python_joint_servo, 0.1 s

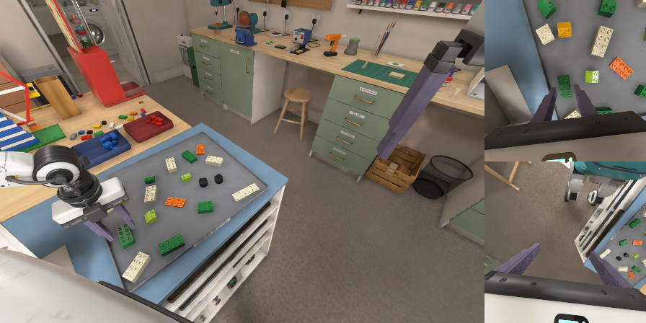R joints 109 36 -73 98 -69 115 -111, 410 -162 1188, 0 0 -100, 0 100 0, 128. L joints 46 101 -75 128 -103 63 88, 262 430 853, 0 1 -100, 83 -56 0, 45. Torso joints 397. Base. Head 20 45. Camera 146 28 1368, 66 24 -71, 34 -94 0
right.servo_j([1.905, 0.623, -1.268, 1.702, -1.204, 2.010, -1.937])
right.gripper.move(0.128)
left.servo_j([0.794, 1.765, -1.308, 2.237, -1.794, 1.092, 1.528])
left.gripper.move(0.045)
torso.move(0.397)
base.move(0.000, 0.000, 0.000)
head.move(0.348, 0.787)

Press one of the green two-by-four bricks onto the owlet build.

left.servo_j([0.794, 1.764, -1.309, 2.235, -1.792, 1.091, 1.525])
head.move(0.345, 0.786)
